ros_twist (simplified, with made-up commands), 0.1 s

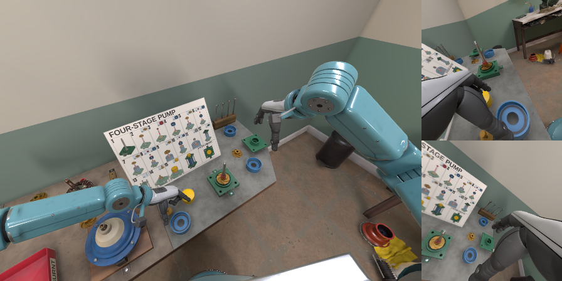R 433 -250 333, 0 0 -100, 100 0 0, 96, tips 15 -12 123, 21 106 124, 4 106 125. L 361 57 76, -26 -21 -94, -62 79 -1, 64, tips 15 7 125, 15 -101 125, 6 -43 74. Base. Camera 117 -16 665, 68 -14 -72, -20 -98 0

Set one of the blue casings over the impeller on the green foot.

right_twist: {linear: {x: 0.000, y: 0.000, z: 0.000}, angular: {x: 0.00, y: 0.00, z: 0.00}}
right_gripper: {position: 0.096}
right_thumb: {thumb_x: 0.000, thumb_y: 0.000, thumb_z: 0.000}
right_index: {index_x: 0.000, index_y: 0.000, index_z: 0.000}
right_middle: {middle_x: 0.000, middle_y: 0.000, middle_z: 0.000}
left_twist: {linear: {x: -0.015, y: 0.024, z: -0.004}, angular: {x: 0.00, y: 0.01, z: -0.07}}
left_gripper: {position: 0.064}
left_thumb: {thumb_x: 0.000, thumb_y: 0.000, thumb_z: 0.000}
left_index: {index_x: 0.000, index_y: 0.000, index_z: 0.000}
left_middle: {middle_x: 0.000, middle_y: 0.000, middle_z: 0.000}
cmd_vel: {linear: {x: 0.000, y: 0.000}, angular: {z: 0.00}}
